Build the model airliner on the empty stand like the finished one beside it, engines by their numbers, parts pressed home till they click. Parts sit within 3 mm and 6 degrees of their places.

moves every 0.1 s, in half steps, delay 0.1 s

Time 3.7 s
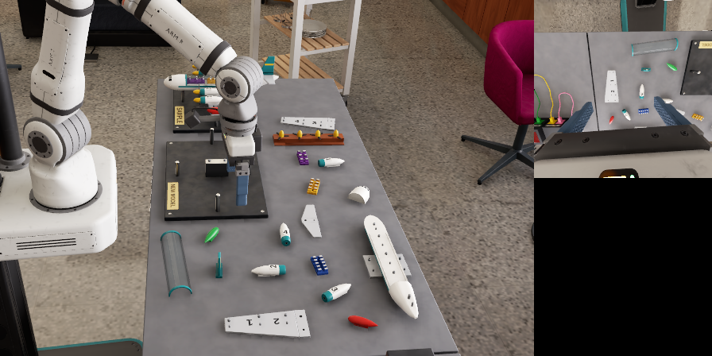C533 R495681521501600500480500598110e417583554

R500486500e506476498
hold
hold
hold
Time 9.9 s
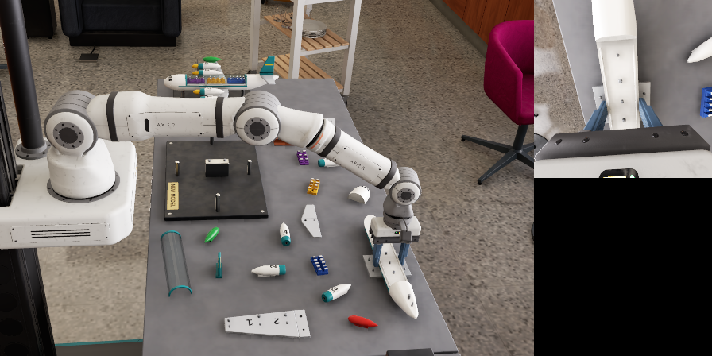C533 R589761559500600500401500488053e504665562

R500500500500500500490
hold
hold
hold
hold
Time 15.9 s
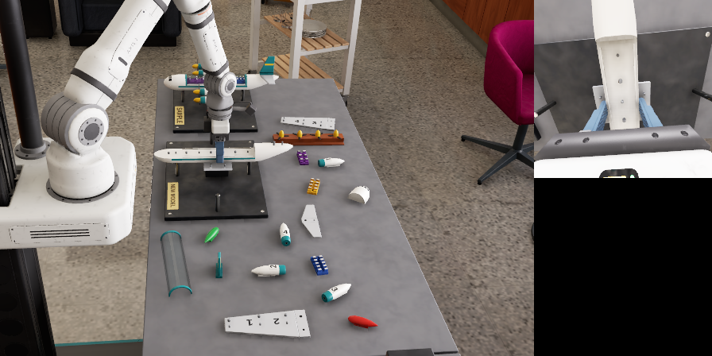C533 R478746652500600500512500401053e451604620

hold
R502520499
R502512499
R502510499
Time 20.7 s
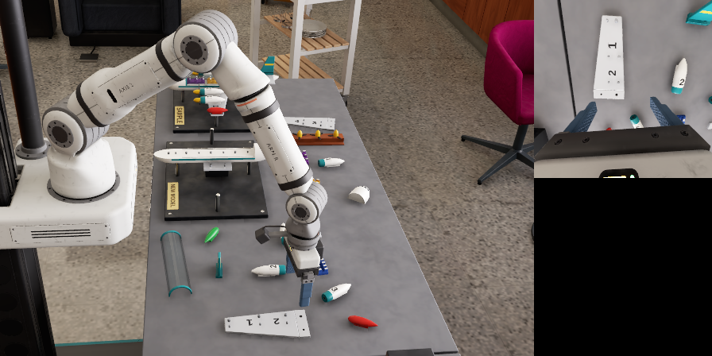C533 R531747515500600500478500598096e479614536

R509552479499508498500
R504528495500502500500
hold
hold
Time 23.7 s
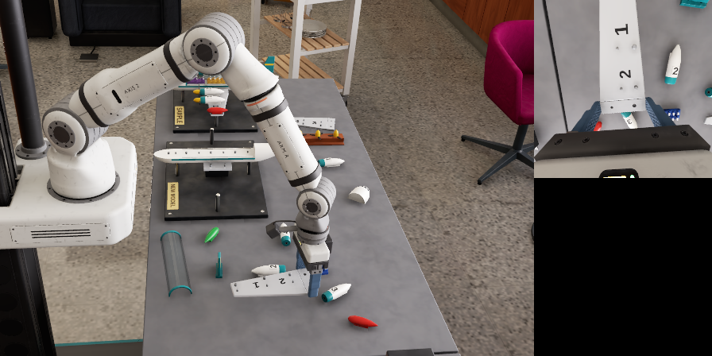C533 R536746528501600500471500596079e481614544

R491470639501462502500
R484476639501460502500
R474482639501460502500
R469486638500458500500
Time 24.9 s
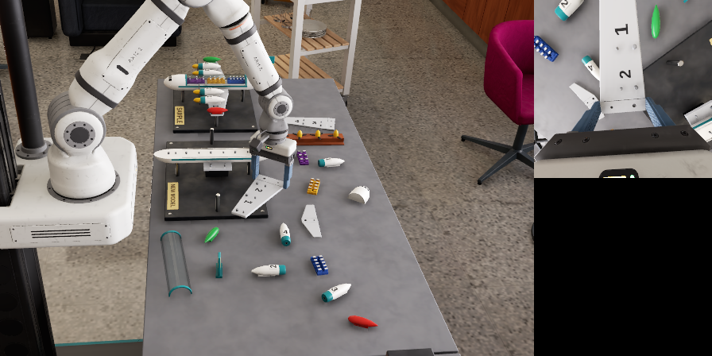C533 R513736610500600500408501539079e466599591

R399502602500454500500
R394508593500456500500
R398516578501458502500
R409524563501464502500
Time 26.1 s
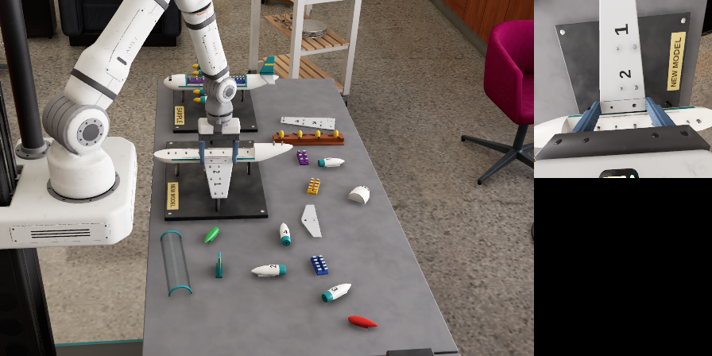C533 R478744641500600501401500488079e452600613

R500500500499500498500
hold
hold
hold
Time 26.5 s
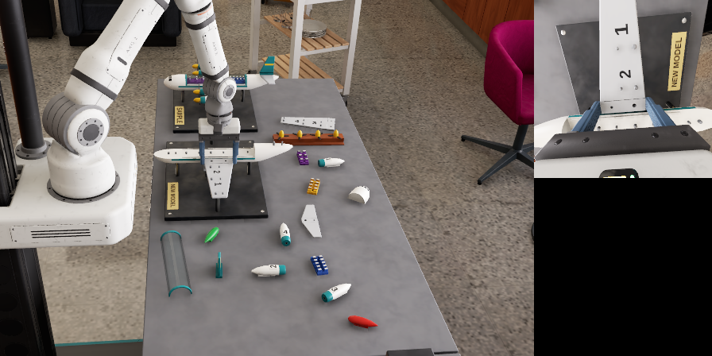C533 R478744641500600500401500488079e451600614

R498502501
R497506502
R498508504
R498506501
R500504500
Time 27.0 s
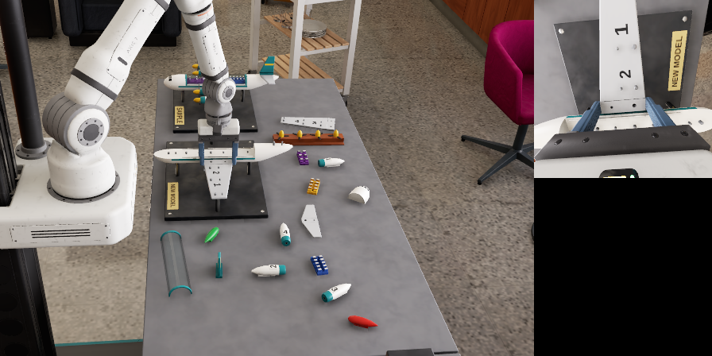C533 R478745641500600500401500488079e452601615

R500504500
R500504500
R500506500
R500508500
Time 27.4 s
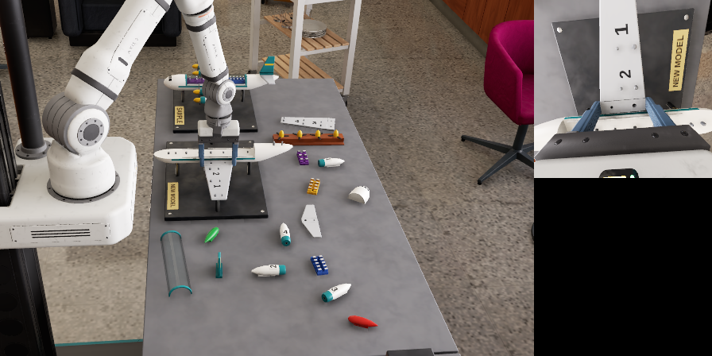C533 R478746641500600500401500488079e452602615

R500508500
R500504500
hold
hold
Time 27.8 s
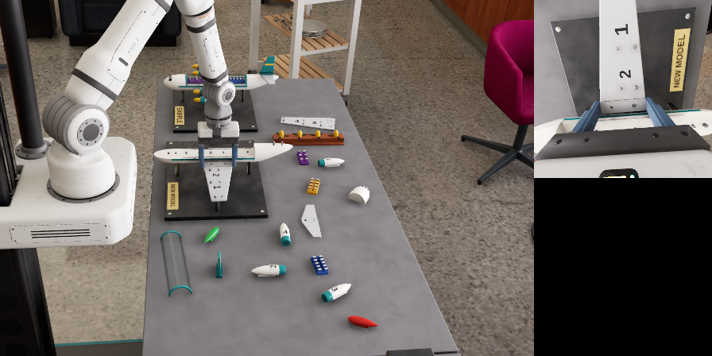C533 R478747641500600500401500488079e453602616

R500512500
R500520500
R500526500
R500530500
R500532500
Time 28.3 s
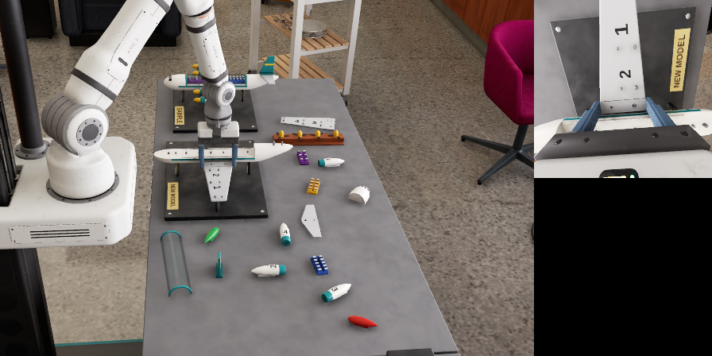C533 R478747641501600500401501488079e453603616

R500528500
R500518500
R500508500
hold
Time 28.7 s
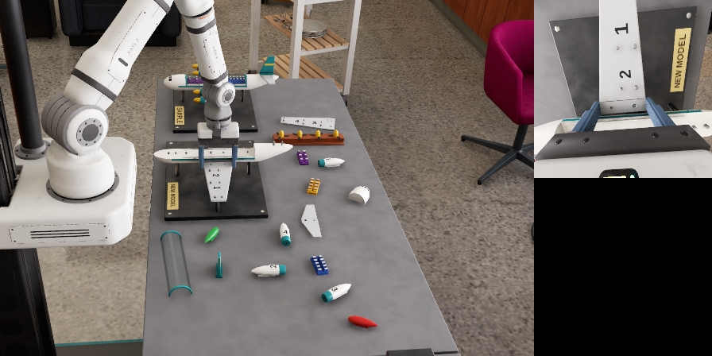C533 R478748641501600500401501488079e453603616

R500506500
hold
hold
R500500500
R500496500
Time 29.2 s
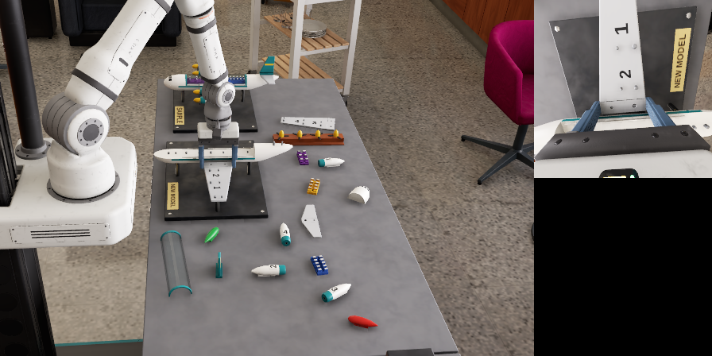C533 R478748641501600500401501488079e453603616

R500494500
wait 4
R500494500501500502511
hold
hold
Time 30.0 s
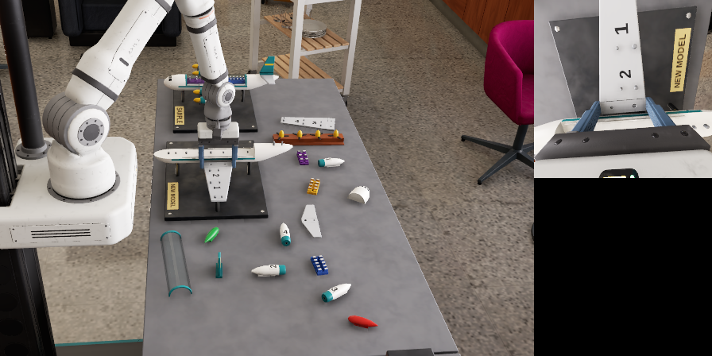C533 R478748641501600500401501488079e453603616

hold
hold
hold
hold
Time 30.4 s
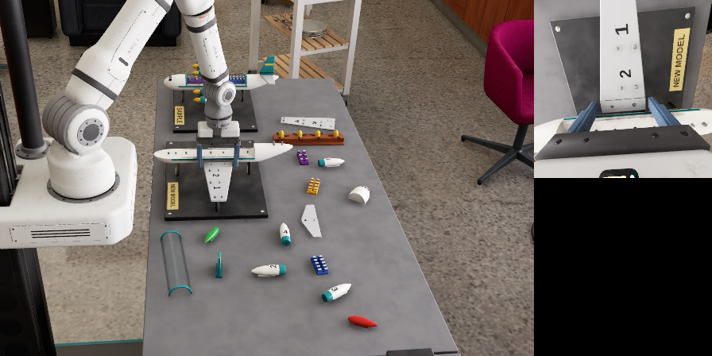C533 R478747641500600501401500488090e453602615

hold
R502480499
R507456493500504500460
R527434473500516500460
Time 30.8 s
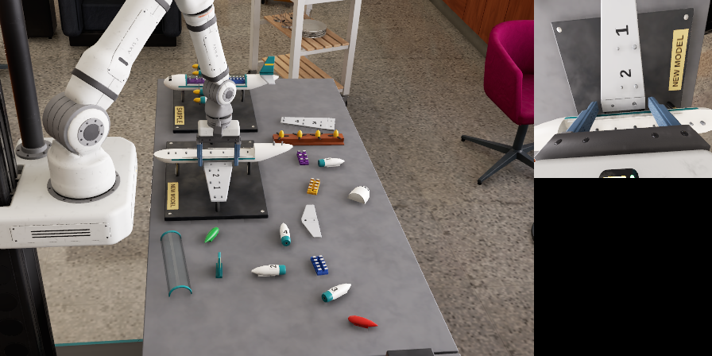C533 R478745641500600501401500488090e452602615

R548430451500528500460
R571446424500544500460
R582466404500556500500
R583486389500562500500
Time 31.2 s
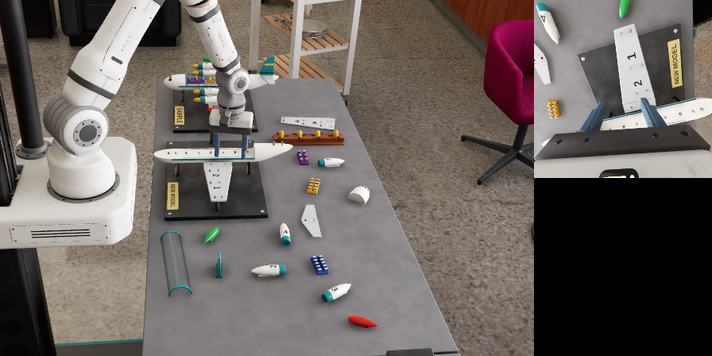C533 R489732630500600501401500512058e451594603

R578496382499564498500
R569504377497564500500
R561508375497564500500
R552512369498564501500
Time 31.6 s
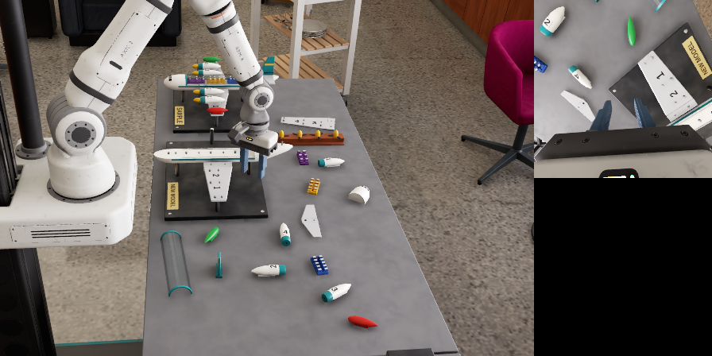C533 R504732606500600501415500553040e458593589

R544514365499566498500
R535520364499564498500
R525528364497562500500
R516542365498558501500
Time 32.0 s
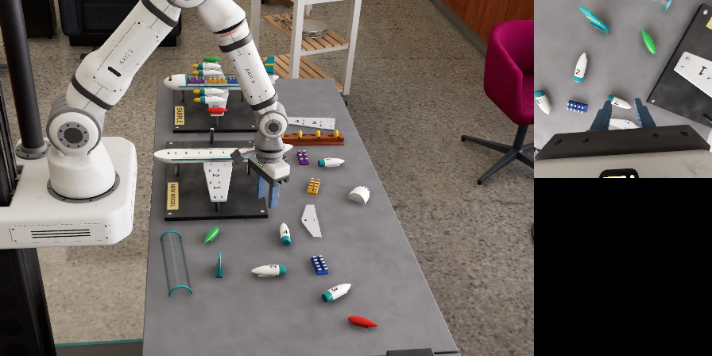C533 R513735578501600501447500585040e465595575

R509554373500554500500
R502568393499546498500
R498576418497534500500
R497574451497520500500
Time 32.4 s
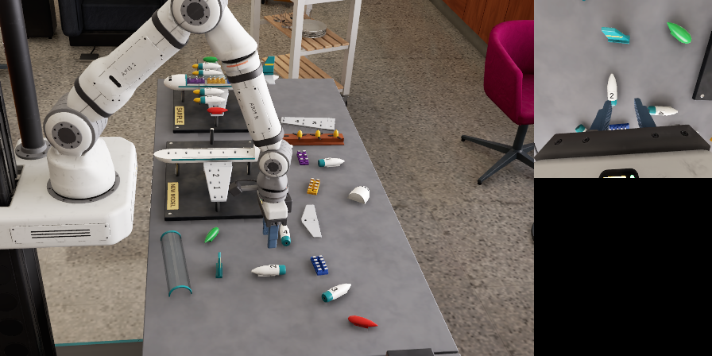C533 R515746554501600501480499598040e473602560

R498560477500510500500
R498534494
hold
hold
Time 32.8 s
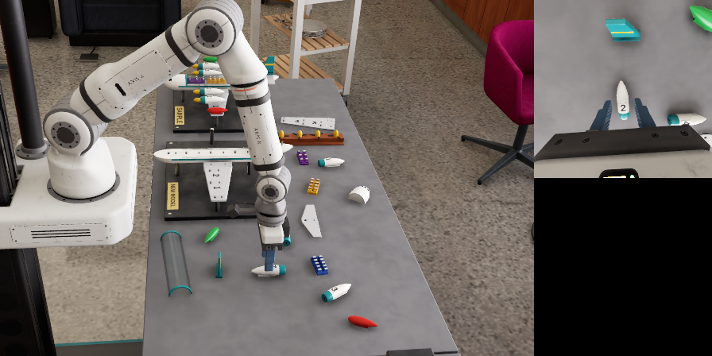C533 R514756549500600501487499599040e481611554

hold
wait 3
R500516500
R500534497
R500542497498502501500
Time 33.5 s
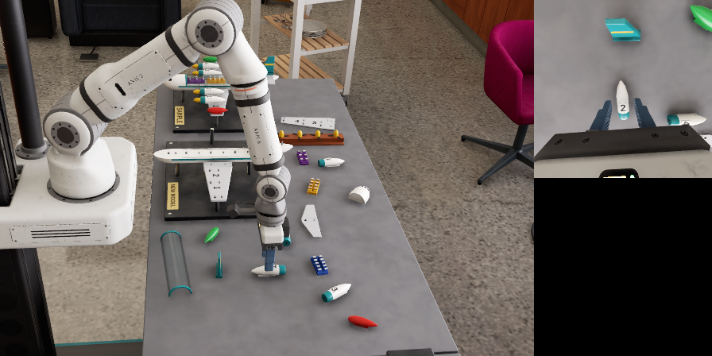C533 R514757550501600500487500599040e481611554

R500534500498502501460
R498518501499500498500
R500506500
hold
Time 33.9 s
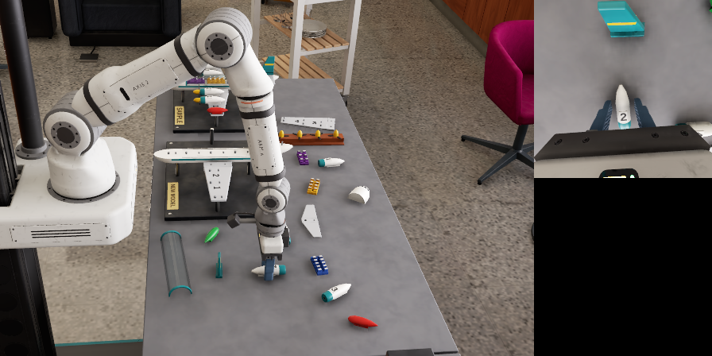C533 R515764549501600500487500599036e485617554

hold
hold
hold
hold
R498480501
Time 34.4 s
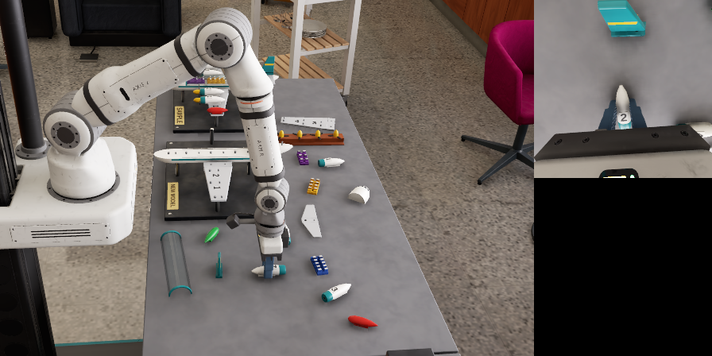C533 R514764549501600500487500599022e485617554

R499456506500496500500
R500428520500484500500
R499414540500470500500
R496416567501448502500
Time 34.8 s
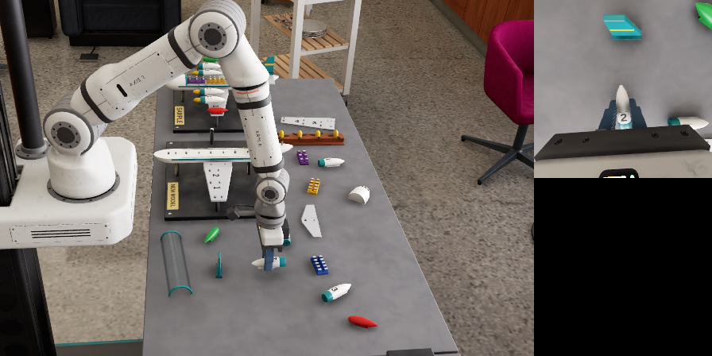C533 R514756551501600500483500599022e481611556

R491428587501428502500
R490448596501418502500
R486464594500416500500
R483476589500414500500
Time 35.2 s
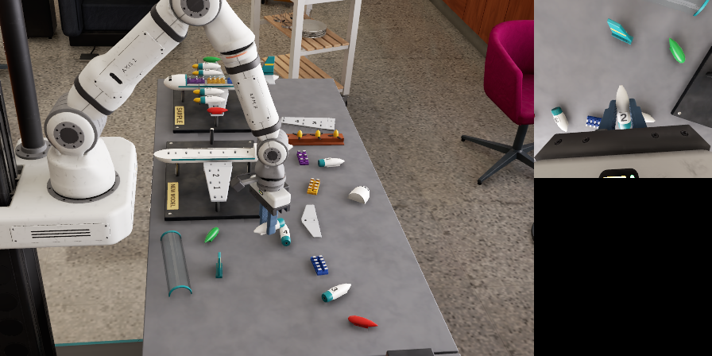C533 R513741567501600500441500581022e471600566

R479482587500414500500
R476488584501416502500
R472492581501416502500
R469496577503416500500
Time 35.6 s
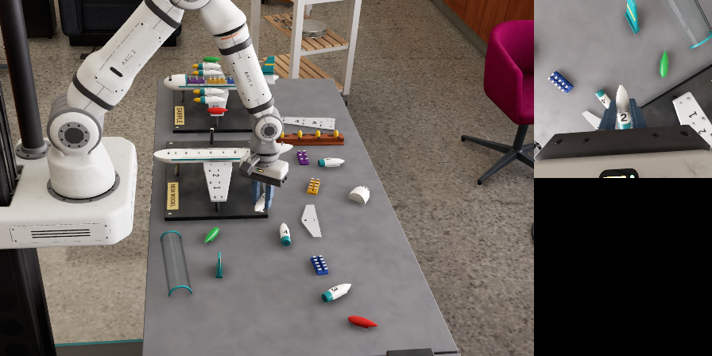C533 R509737585501600500406501533022e466596577

R468498575502414499500
R464500573500414500500
R461500572501414502500
R459500569501416502500
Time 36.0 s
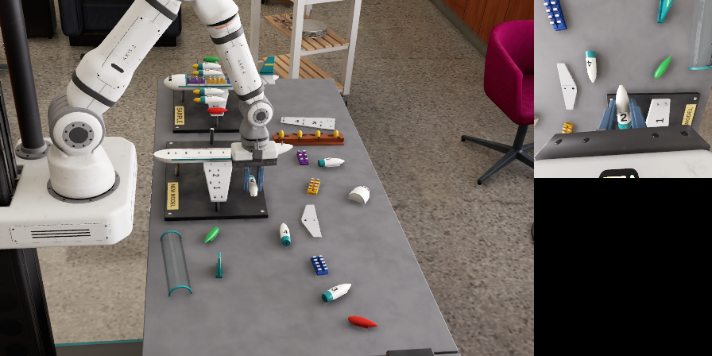C533 R502737601501600500404501474022e462595586

R456500569503416500500
R453502568502416499500
R449502566500416500500
R443504565500416500500
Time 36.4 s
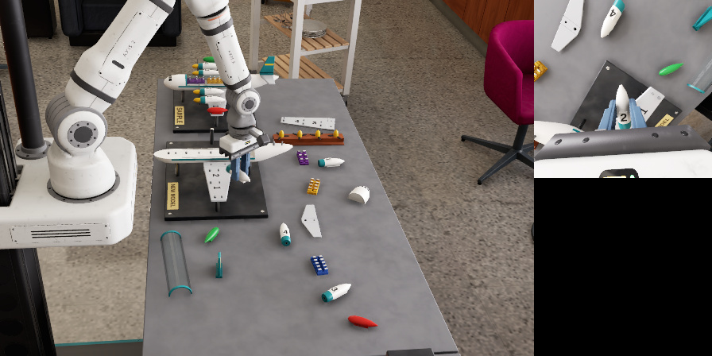C533 R493737615501600500435501424022e457595595

R441506562501416502500
R442508556501424502500
R449510549501434502500
R461516535500452500500
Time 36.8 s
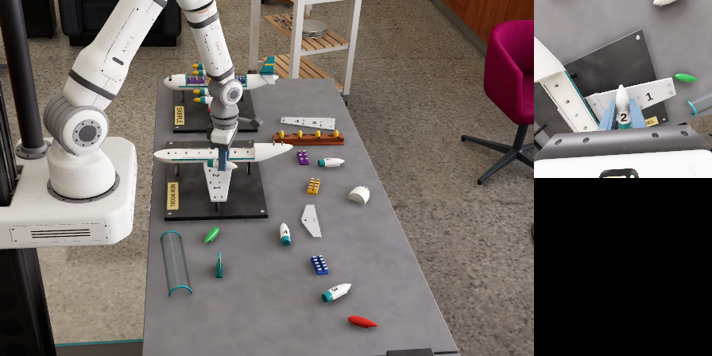C533 R482739628500600500488500401022e452595604

R474518521500470500500
R487514509
R495506503501496502500
R500500500
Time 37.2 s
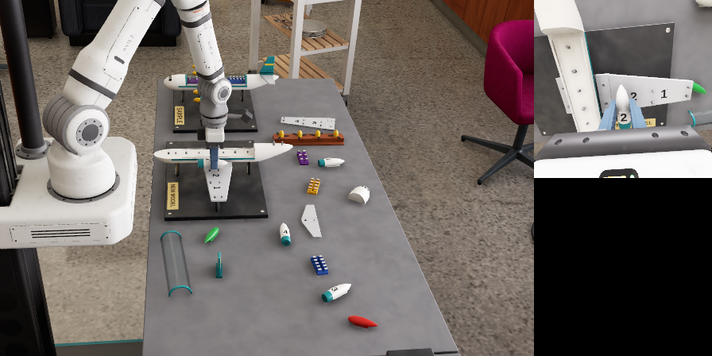C533 R475742633500600500512500401022e450597609

hold
hold
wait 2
R500502500
R500506500500502500500
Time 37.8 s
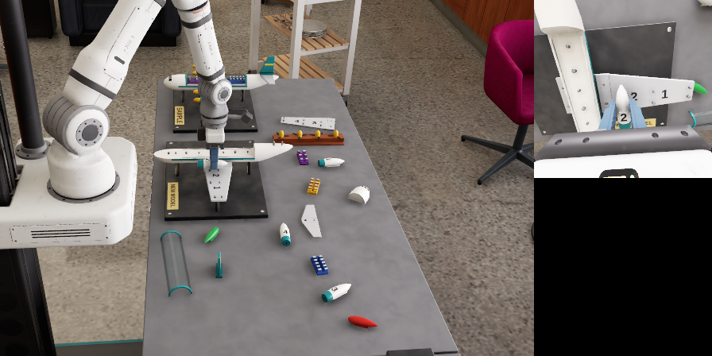C533 R475742633500600500512500401022e450597609

R500508500
R500506500
R500504500
R500504500
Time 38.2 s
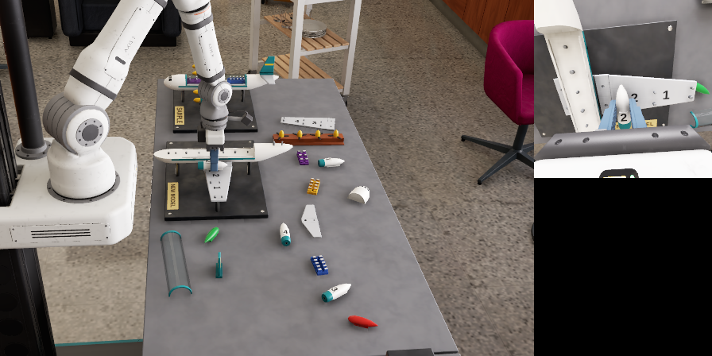C533 R476743633500600500512500401022e451598610

R500506500
R500506500
R500508500
R500510500
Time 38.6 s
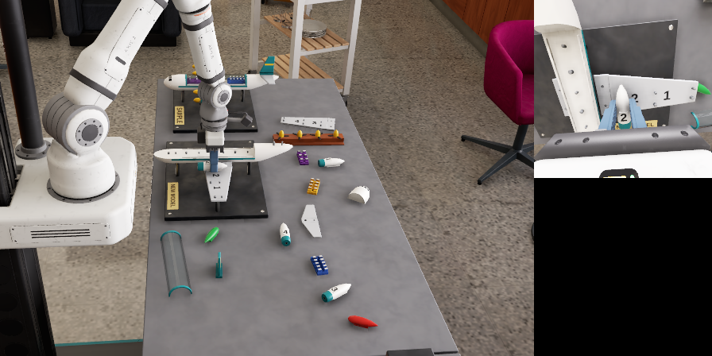C533 R475744633500600500512500401022e452598610

hold
hold
R502504499500500500500
hold
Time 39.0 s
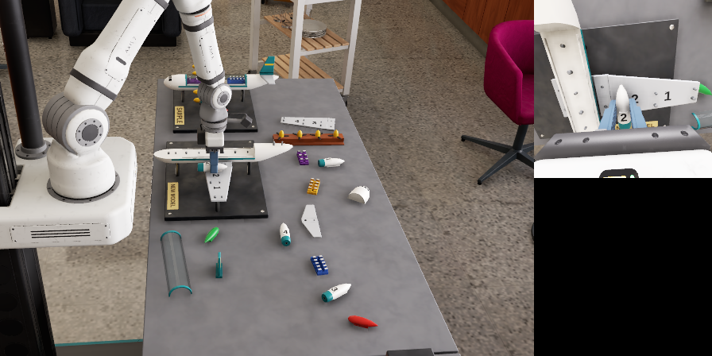C533 R475745633500600500512500401022e452599611

hold
R500512500
R500520500
R500526500
R502530499
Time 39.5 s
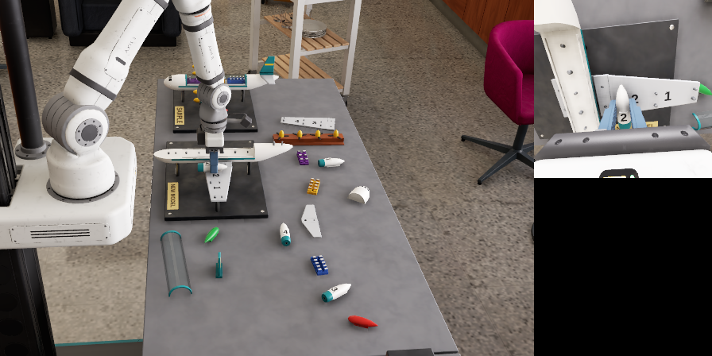C533 R475745633500600501512501401022e452599611

hold
hold
R503520500
R502512499
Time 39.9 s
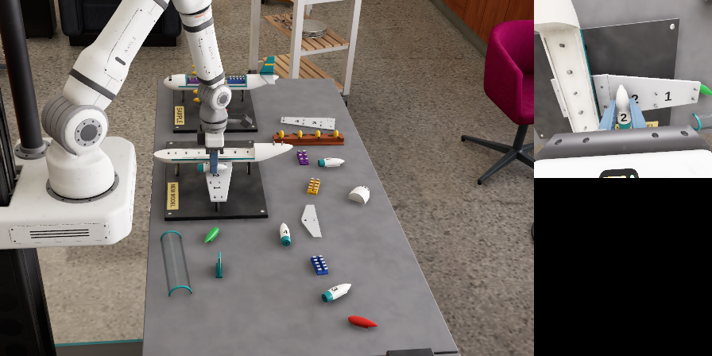C533 R475745633500600501512501401022e452599611

R502510499
hold
hold
R502504499
R502498499
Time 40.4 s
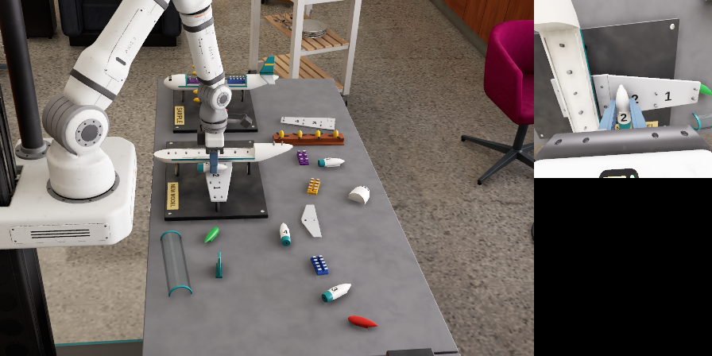C533 R475745633500600501512501401022e452599611

R502496499
hold
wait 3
R502496499499500498512
hold
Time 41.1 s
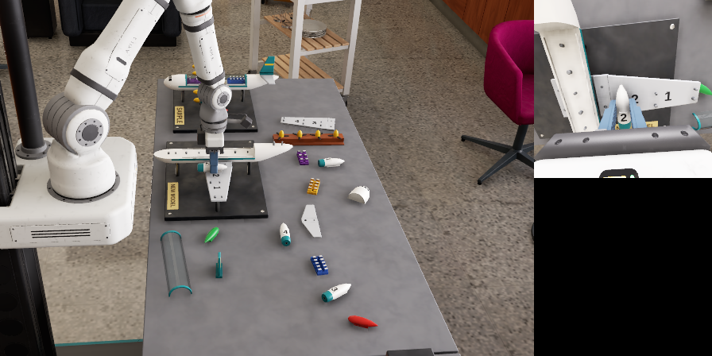C533 R475745633500600501512501401022e452599611

hold
hold
hold
hold
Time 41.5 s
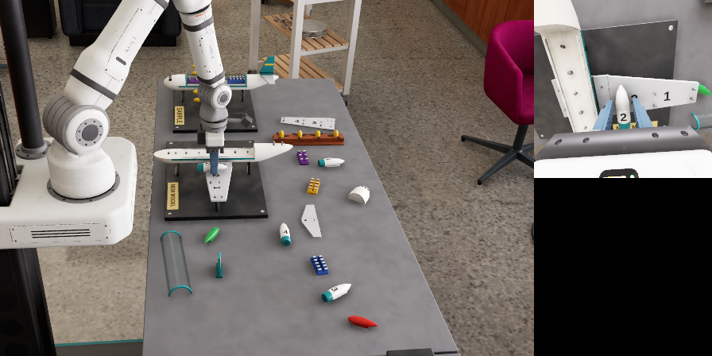C533 R476744633500600500512500401034e452598610

hold
hold
R500478500
R505456494500506500503
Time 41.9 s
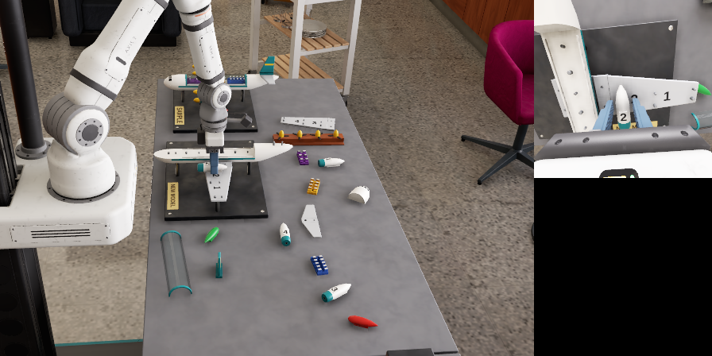C533 R476744633500600500512500401034e452599611

R526448464500530500500
R550460432500556500500
R568476409500576500500
R573486403500586500500
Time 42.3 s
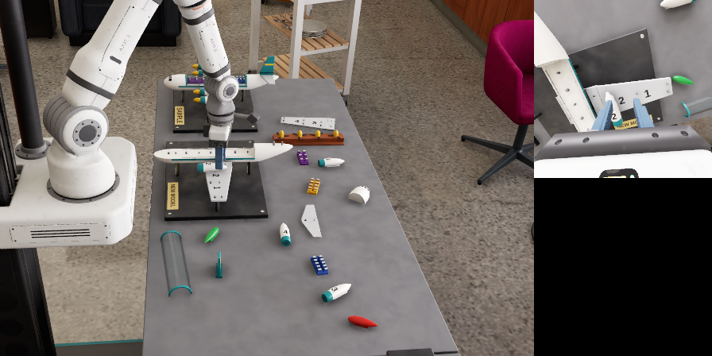C533 R482735624501600500486501401037e450593602

R574492400500592500500
R574496400500592500500
R573500403498590501500
R572502404498590501500
